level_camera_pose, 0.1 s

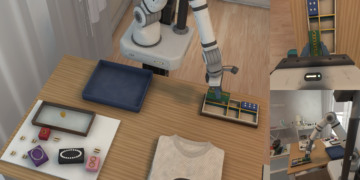R 390 1170 1015, 29 95 -10, -29 -1 -96, 37. Base. Camera 1248, 0 75 66, 100 0 0
R598793504529595490471499404037 B500500500

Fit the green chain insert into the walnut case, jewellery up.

R598794503528595490470499405031
